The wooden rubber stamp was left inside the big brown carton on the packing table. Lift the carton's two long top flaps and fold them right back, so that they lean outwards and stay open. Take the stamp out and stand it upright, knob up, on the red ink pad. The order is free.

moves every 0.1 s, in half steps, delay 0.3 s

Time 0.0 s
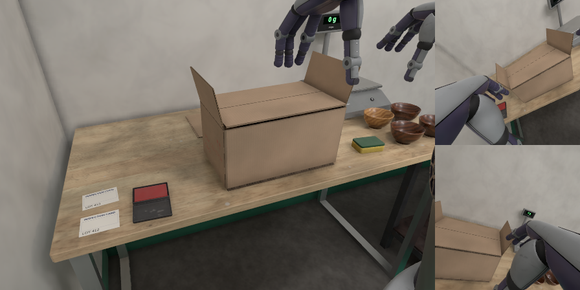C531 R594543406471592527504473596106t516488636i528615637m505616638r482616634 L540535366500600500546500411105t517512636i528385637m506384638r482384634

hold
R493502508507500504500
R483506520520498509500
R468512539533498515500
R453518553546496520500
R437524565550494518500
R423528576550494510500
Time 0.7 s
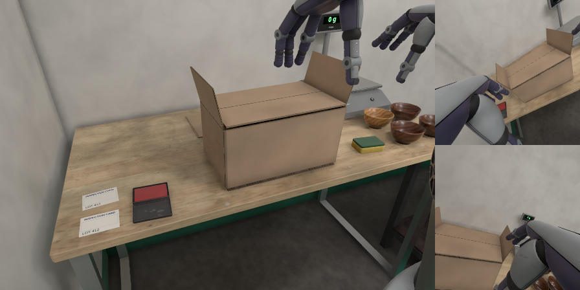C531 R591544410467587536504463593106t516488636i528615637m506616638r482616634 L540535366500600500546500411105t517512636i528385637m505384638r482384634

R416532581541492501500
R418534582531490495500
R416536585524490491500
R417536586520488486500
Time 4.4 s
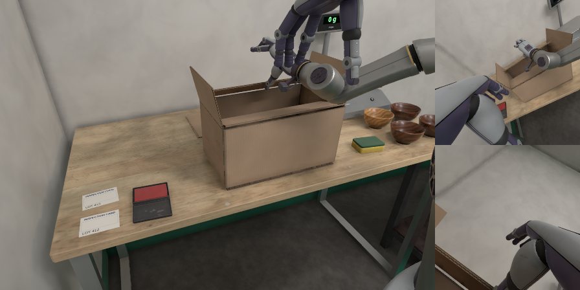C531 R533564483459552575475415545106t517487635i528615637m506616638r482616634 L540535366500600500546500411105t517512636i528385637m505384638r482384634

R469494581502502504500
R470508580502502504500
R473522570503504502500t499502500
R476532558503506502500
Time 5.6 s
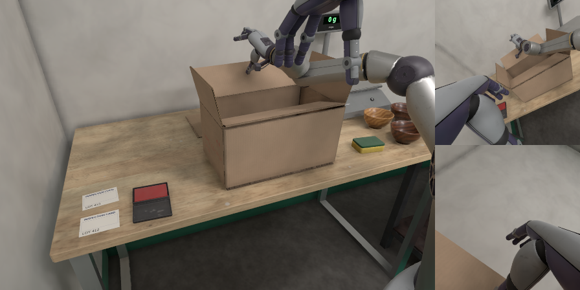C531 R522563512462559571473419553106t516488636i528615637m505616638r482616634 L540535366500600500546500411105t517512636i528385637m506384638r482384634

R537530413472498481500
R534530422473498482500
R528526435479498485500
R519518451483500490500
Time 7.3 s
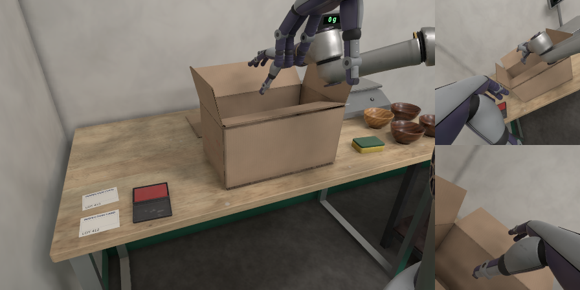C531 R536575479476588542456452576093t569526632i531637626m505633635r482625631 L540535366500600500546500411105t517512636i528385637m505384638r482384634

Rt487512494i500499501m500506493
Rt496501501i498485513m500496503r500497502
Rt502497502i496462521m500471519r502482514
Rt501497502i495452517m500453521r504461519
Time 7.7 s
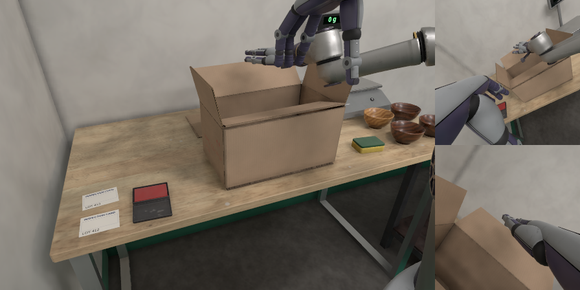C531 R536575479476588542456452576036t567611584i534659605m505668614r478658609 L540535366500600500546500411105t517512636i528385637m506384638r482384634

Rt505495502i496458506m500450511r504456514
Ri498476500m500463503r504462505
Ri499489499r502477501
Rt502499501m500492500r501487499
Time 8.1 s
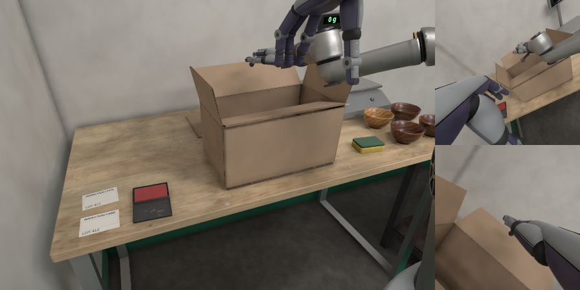C531 R536575479476588542456452576000t567609586i529616627m505631634r481630626 L540535366500600500546500411105t517512636i528385637m506384638r482384634

Rr501493499
R497510498498502499500i498479496m500477495r502476495
R495532497493506496500i497463487m500459485r503460485
R491554495490510494500i497463483m500459481r503461481
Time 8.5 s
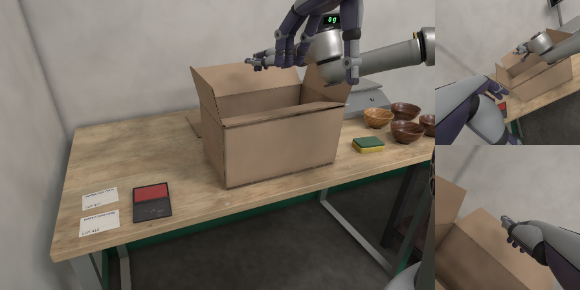C531 R536575479476588542456452576000t571605588i527599626m506604634r484598628 L540535366500600500546500411105t517512636i528385637m506384638r482384634

R492566493488514493500i500497499m500497499r500497499
R493574492486514492500t499500500i500498498m500498498r500498498
R496572491486510492500t498501500i500497498m500497498r500498498
R497566489487508495500t497501499i500496497m500495497r500496497
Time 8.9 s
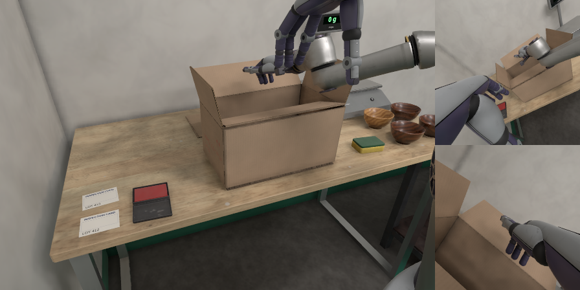C531 R534586478482591537460459582000t571605588i524563614m505564620r487559613 L540535366500600500546500411105t517512636i528385637m506384638r482384634

R499562490489506496500t496502499i500496496m500495496r500496497
R501556487489504496500t496502499i500496496m500495496r500496497
R504546486489502496500t494503499i500496497m500496496r500497497
R506536482491502495500i500497497m500497497r500498498
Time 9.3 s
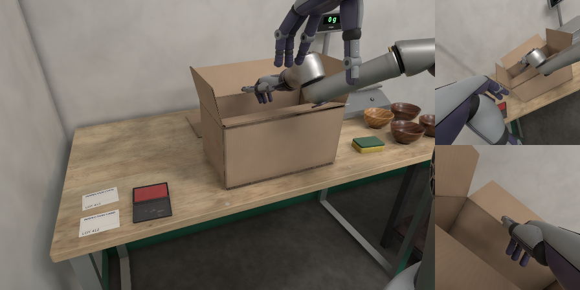C531 R534601475488595528464469588000t568607587i524562613m505563619r487559613 L540535366500600500546500411105t517512636i528385637m505384638r482384634

R506530478493502496500t496502499i500498498m500497497r500498498
R505520475494500499500t497501499i500498498m500498498
R509510477t509496502i500498499m500498499r500497497
R508496479t510495502
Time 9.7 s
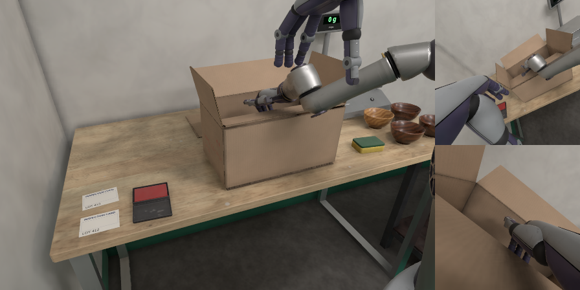C531 R535609472491597523465476590000t562609586i524558609m505558615r487555610 L540535366500600500546500411105t517512636i528385637m505384638r482384634

R507486481r500498499
R505480487502500501500
R503476495
R500474500504500500500
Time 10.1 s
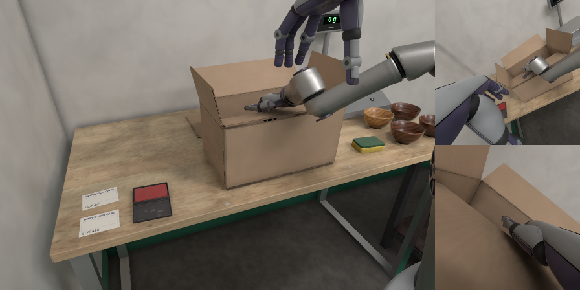C531 R536610467491597521464478591000t570606588i524556607m506556613r488552607 L540535366500600500546500411105t517512636i528385637m505384638r482384634

R498472503504500500500
R498472503503500502500
R498468503503500502500r500500499
R501462503506500501500
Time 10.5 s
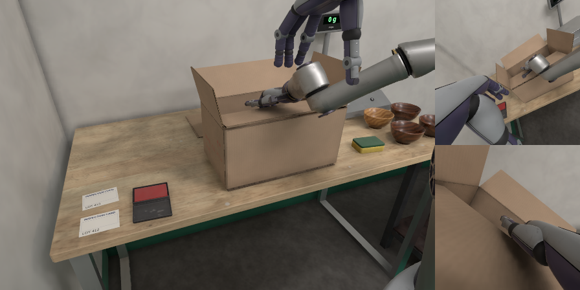C531 R537604466491597523465475590000t571605588i524556608m505556613r488552607 L540535366500600500546500411105t517512636i528385637m506384638r482384634

R500458500507502504500
R501450494510502506500
R504438486512502507500
R511430474517502507500
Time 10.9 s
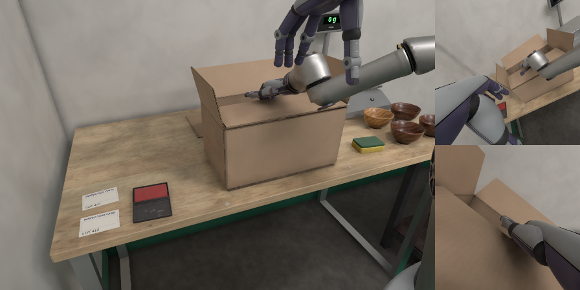C531 R537597467489596526465472589000t571605588i524556608m506556613r488552607 L540535366500600500546500411105t517512636i528385637m505384638r482384634

R514430457523502509500
R520432438526502511500
R525442422527502509500
R529462410527504509500
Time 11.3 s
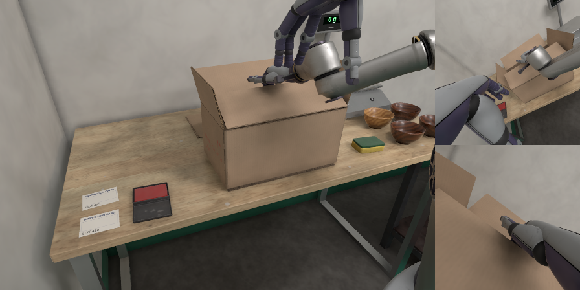C531 R538583463484592537469460586000t571605588i524556608m505556613r488552607 L540535366500600500546500411105t517512636i528385637m505384638r482384634

R531486403525504508500r500499500
R530512404523504504500
R527534409518506501500
R523552425512510500500
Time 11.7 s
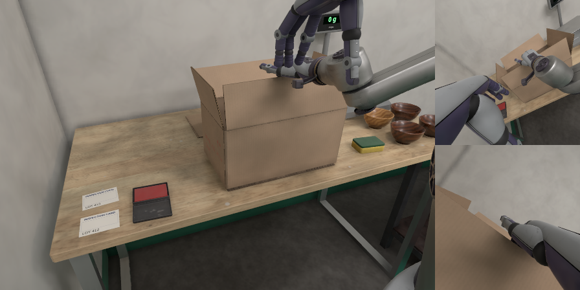C531 R544572443478579557475438575000t571605588i524555608m505556613r488552607 L540535366500600500546500411105t517512636i528385637m505384638r482384634

R515562446504510498500
R508566463498510496500
R503564474494510494500
R503548488491510495500
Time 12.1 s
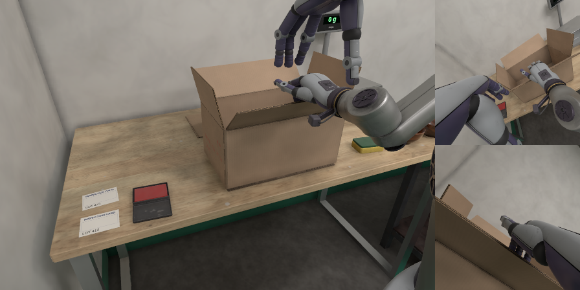C531 R549581426480572566480431569000t571605588i524555608m505556613r488552607 L540535366500600500546500411105t517512636i528385637m506384638r482384634

R502526501489508498500
R500500521484508500500
R499470546476506502500m500500499
R497456568468504507500
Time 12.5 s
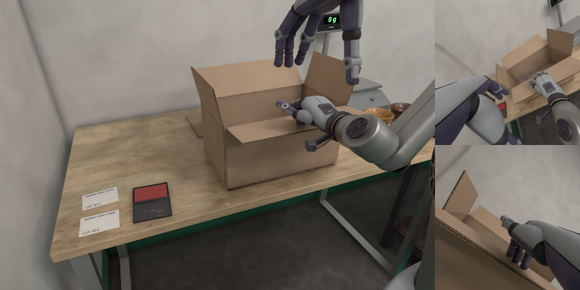C531 R550591423485575564483434573000t571605588i524555608m505556613r488551607 L540535366500600500546500411105t517512636i528385637m505384638r482384634

R496464583466500510500
R496476595465498512500
R496486602467496513500m500500501
R495496604469496517500
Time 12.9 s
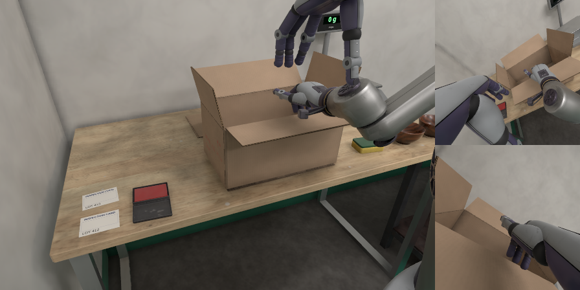C531 R549585436484588546488452587000t571605588i524555608m506556612r488551607 L540535366500600500546500411105t517512636i528385637m505384638r482384634

R495504599473496519500
R497506589477494519500
R498506571485496514500
R499504546492498509500
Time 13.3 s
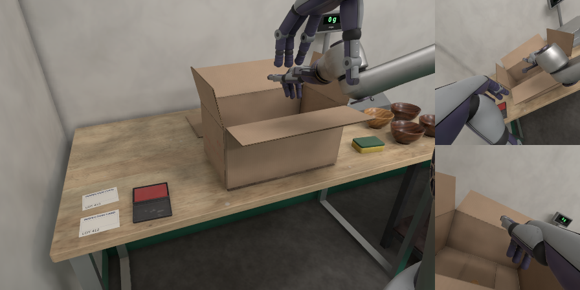C531 R548584457473594523490474596000t571605588i524555608m505556613r488551607 L540535366500600500546500411105t517512636i528385637m506384638r482384634

R499500518497500505500
hold
R500500500
hold
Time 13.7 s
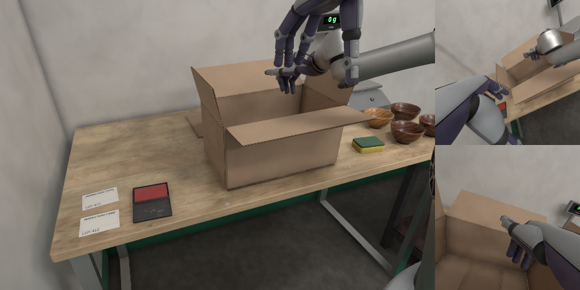C531 R547585467465593514489481598000t571605588i524555608m505556613r488551607 L540535366500600500546500411105t517512636i528385637m505384638r482384634

hold
Lr501508501
Lr503536500
Lr506565483
Lr505568465
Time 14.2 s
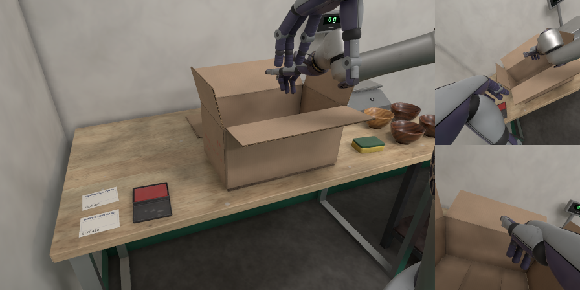C531 R547585467465593514489481598000t571605588i524555608m506556613r488551607 L540535366500600500546500411105t517512636i528385637m506384638r483386634

Lr503547458
Lr501519476
Lr500506490
Lr500502493
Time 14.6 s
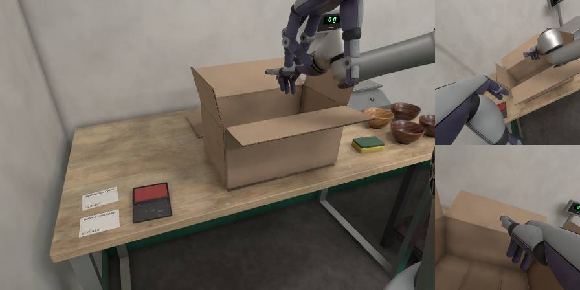C531 R547585467465593515489481598000t571605588i524555608m506556613r488551607 L540535366500600500546500411105t517512636i528385637m506384638r488457611

R503496499501500505500 L498506511500498496500t500495501i499505501m500506500
R507486500501502514500 L495516529500496484500t500489501i499511501m500511500
R515476497501506526500 L490528552498494471500t500488501i499512500m500512500
R522466494502506536500 L486538573498490464500t500488500i499510500m500512500
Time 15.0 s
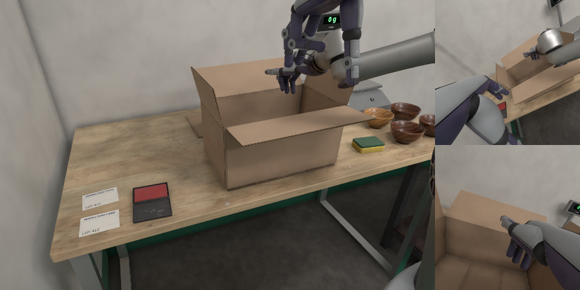C531 R547585467465592515489481598000t571605588i524555608m506556613r488551607 L540535367500600500546500411105t517512636i528385637m505385638r489469591

R529456489502506540500 L485544586500488461500t500489500i499510500m500512500
R537448484504508541500 L484550595501486459500t500497500i500500499m500501500
R545444478512508535500 L484552595499486462500t500492500i500504500m500504500r500501498
R556440472522506526500 L484554595500488465500t500498500i500501500r500501500
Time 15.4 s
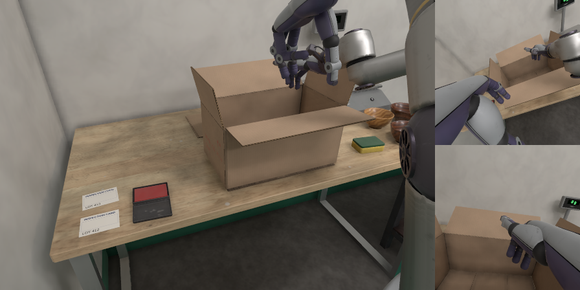C531 R551577466443580518499477597000t571605588i524555608m505556613r488551607 L538544382527596500550485415077t517496637i527401638m506402638r489469589

R566442467534502513500 L485552593501488470500t500496500i499506500m500505500
R577444459546498497500 L487554594501486475500t500498500m500504500r500500501
R577452459550496483500 L487556594501488478500t500499500i500501500m500501500
R568462463547494474500 L485556593502488480500t500488499i500505500m500507499r500500497
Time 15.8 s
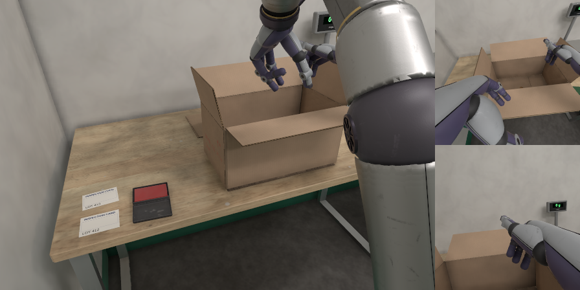C531 R563563460430564533509462592000t571605588i524555608m505556613r488551607 L536555403552586502552471420069t517491637i527404638m505405638r489470588

R553474473538494474500 L488558592502488485500t500499500i500502500m500501500r500499500
R539482481526496478500 L490560589502488489500t500495500i500504500m500503500r500500499
R522490490516498484500 L490564589502488492500t500505500i500499500m500497500r500500501
R509496496 L491566587504490493500m500498500
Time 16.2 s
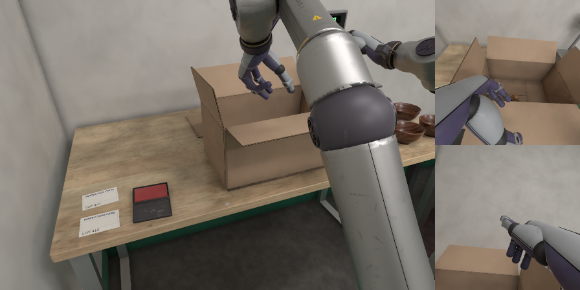C531 R577555453438559551499434575000t571605588i524555608m505556613r488551607 L534565422563578507554463424058t517484637i526408638m505410638r489470587

L492570581502492497500r500500501
L494572573501492498500
L498576563500494500500
L501572547499498502500
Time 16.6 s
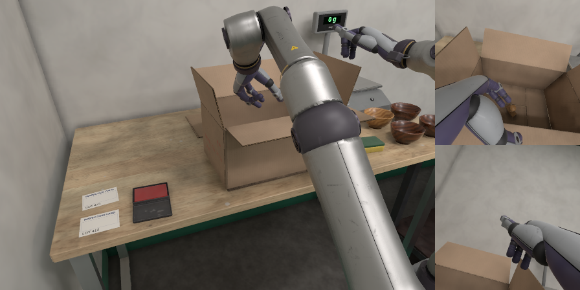C531 R581554451443559557492427568000t571605588i524555608m506556613r488551607 L532581443567573513557461428063t517488637i526408638m506408638r489469588

L502570536496500502500
L503572527494502503500
L504572521492504502500
L504568516493504500500
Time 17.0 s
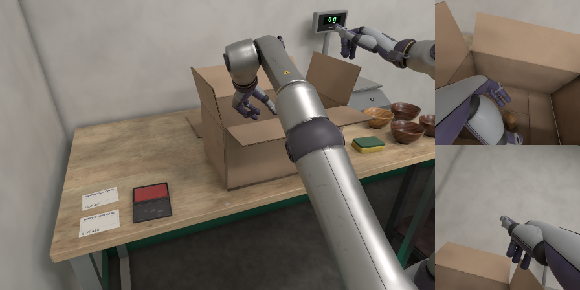C531 R581554451443559556492427568000t571605588i524555608m505556613r488551607 L532598454566574513559460430063t517488637i526408638m505408638r489469588

L502562513495504501500
L502554508496504500500
L501538505
L501516503498500499500
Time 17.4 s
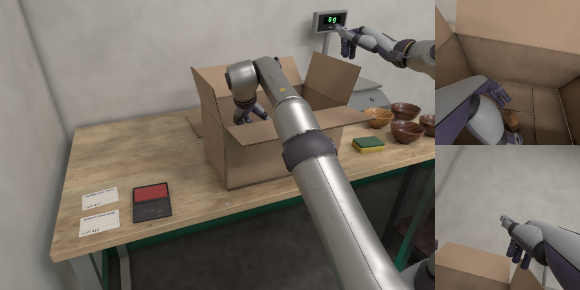C531 R581554451443559556492427568000t571605588i524555608m506556613r488551607 L533611458565575508558457431063t517488637i526408638m506408638r489469588

hold
hold
hold
hold
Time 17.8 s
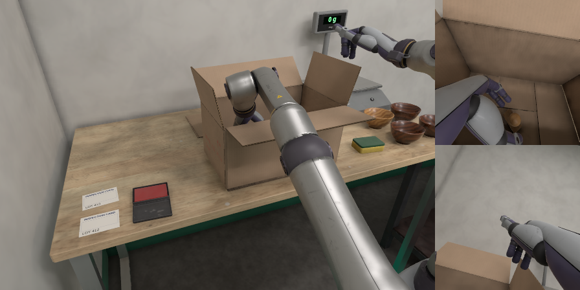C531 R581554451443559556492427568000t571605588i524555608m505556613r488551607 L533618458566575505557455431063t517488637i526408638m506408638r489469588

L505512503500502500500t500497500i500503500m500503500
L509526505497502501500t500494500i500505500m500505500
L513532505m500505500
L515532506498502499500t500496500i500505500m500505500
L512528507498502499500t500496500i500505500m500505500
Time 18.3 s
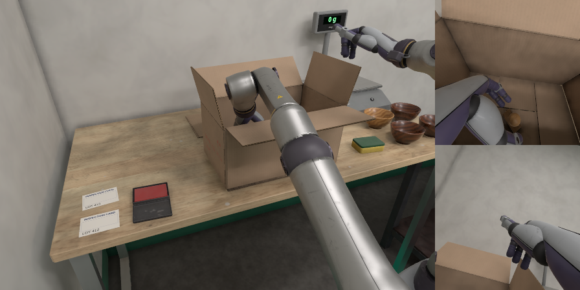C531 R581554451443559556492427568000t571605588i524555608m505556613r488551607 L534619459566575505556455430063t517488637i526409638m505409638r489469588

R500500500 L510528506i500505500m500505500
L508516502498500499500t500496500i500505500m500505500
L502506501t500496500i500505500m500505500
Lt500496500i500505500m500505500
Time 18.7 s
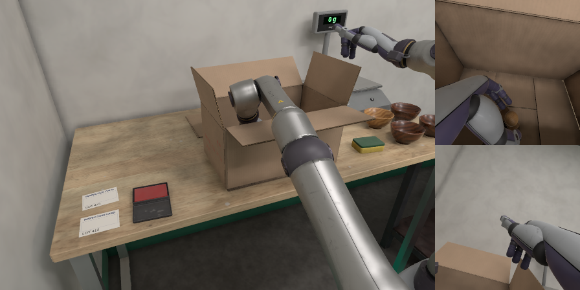C531 R581554451443559556492427568000t571605588i524555608m505556613r488551607 L537627460566575502555454431048t517481637i525416638m505416638r489469588

Lt500496500i500505500m500505500
Lt500496500i500505500m500505500
Lt500496500i500505500m500505500
Lt499496500i500505500m500505500
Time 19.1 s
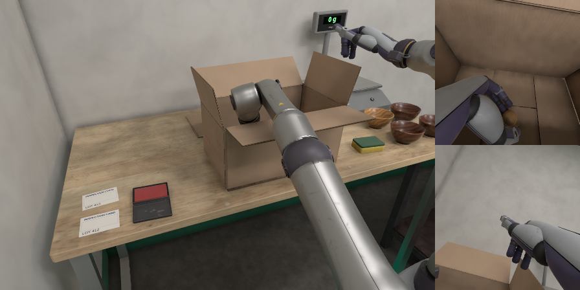C531 R581553451443559556492427568000t571605588i524555608m505556613r488551607 L538628460566575502555453431038t517477637i525422638m506423638r489469588

Lt499496500i500505500m500505500
Lt500496500i500505500m500505500
Lt500495500i500505500m500505500
Lt501500500i500505500m500500499
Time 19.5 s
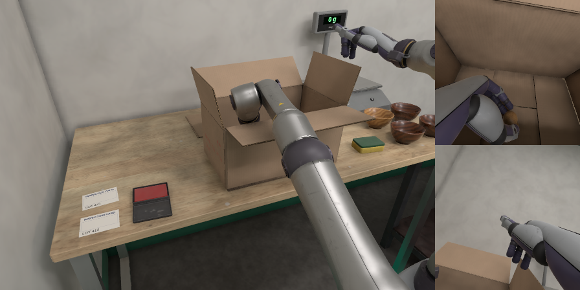C531 R581553451443559556492427568000t571605588i524555608m505556613r488551607 L538628460566575502555453431027t517472637i524429638m505429638r489469588

Li500505500
Lt500497499i500501499m500502499
Lt500490498i500502499m500505499r500500498
Lt500488498i500502499m500506499r500502495
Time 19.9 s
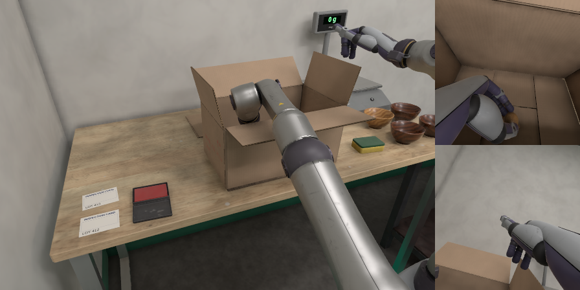C531 R581553451443559556492427568000t571605588i524555608m506556613r488551607 L538628460566575502555453431022t517471637i524434638m505431638r489469588

Lt500488498i500504499
Lt500489497m500506498r500501495
Lt500488497i500504499r500501495
Li500504498m500507497r500501495
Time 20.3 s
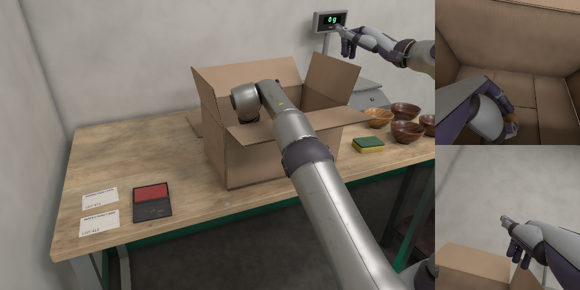C531 R581553451443559556492427568000t571605588i524555608m505556613r488551607 L538628460566575502555453431019t517469637i524435638m506432638r489470585

Lt500490498i500504499m500505498
Lt500496499i500501499m500502499r500500501
Lt500501500i500499500m500499500r500499503
Lt500501500i500498500m500498500
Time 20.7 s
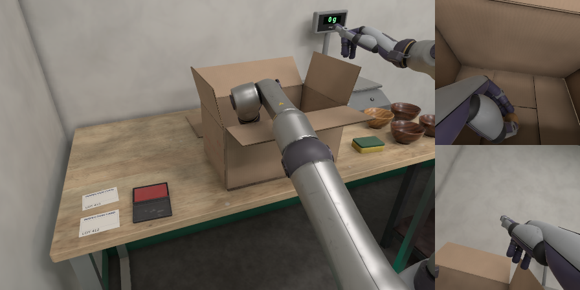C531 R581553451443559556492427568000t571605588i524555608m505556613r488551607 L538628460566575502555453431018t517469637i524436637m506433638r489472579

Lt500502500i500498500m500498500
Lt500502500i500497500m500497500
Lt500505499i501494500m500494500r500500501
Lt499509500i501488501m500491500r500499504
Lt499506500r500499505
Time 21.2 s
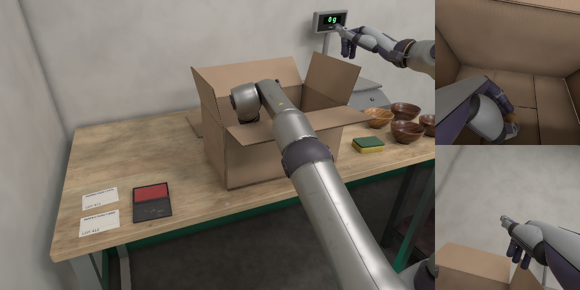C531 R581553451443559556492427568000t571605588i524555608m505556613r488551607 L538628460566575502555453431022t517471637i524434637m505430638r489471581

Lt500501500r500499505
Lt500498500i500498500r500499503
hold
hold
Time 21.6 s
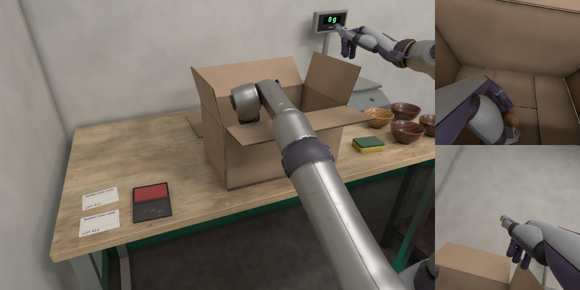C531 R581553451443559556492427568000t571605588i524555608m505556613r488551607 L538628460566575502555453431040t517478637i525422638m505421638r489470587

L503502499
L505506496
L506508494
L505510496
hold
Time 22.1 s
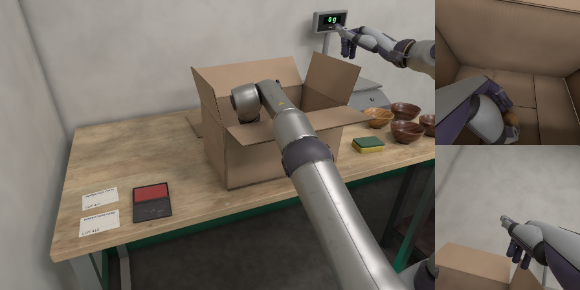C531 R581553451443559556492427568000t571605588i524555608m506556613r488551607 L538629460566575502555453431039t517476637i525421638m505421638r489469588

hold
hold
Lt500494500i499506500m500505500
hold
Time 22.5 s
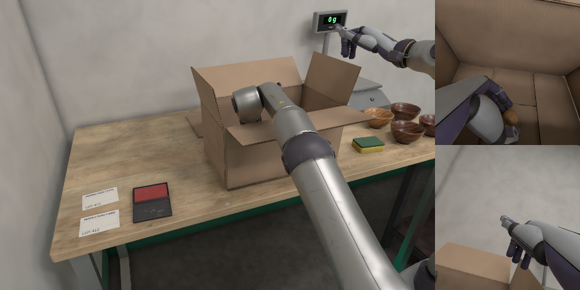C531 R581553451443559556492427568000t571605588i524555608m505556613r488551607 L539630459566575502555453431039t517476637i525421638m506421638r489469588

Lt500495500i499506500m500505500
Lt500495500i499506500m500505500
Lt499500500i499506500m500505500
Lt500498499i500502499m500501499
Lt501491498i500503499m500502499r500500498
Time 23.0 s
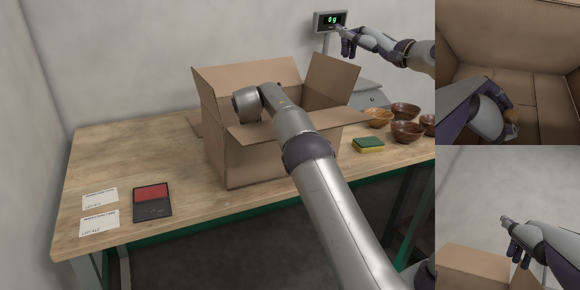C531 R581553451443559556492427568000t571605588i524555608m506556613r488551607 L539630459566575502555453431028t517471637i524427638m506426638r489469588

Lt502484496i500505498m500504498r500502495
Lt501484496i499508498m500506498
Lt501485496i499509497m500507497r500501495
Lr500501495
